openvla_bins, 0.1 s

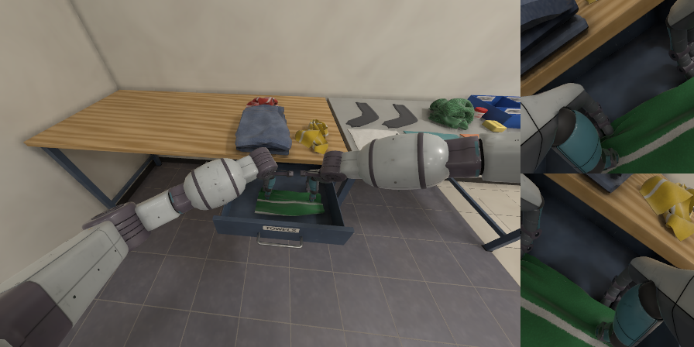R 232 97 795, -2 83 55, 10 -55 83, 27, tips 22 33 153, 31 79 155, 6 83 155. L 35 88 809, -2 84 55, -10 54 -83, 25, tips 21 -34 153, 29 -79 154, 6 -80 154. Base. Head 5 45. Camera 1327, 0 -71 -71

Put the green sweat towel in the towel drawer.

129 127 129 128 128 128 78 128 128 128 128 127 127 128 128 128 129 127 129 129 128 128 87 128 127 128 128 127 127 128 126 128 128 128 128 128 128
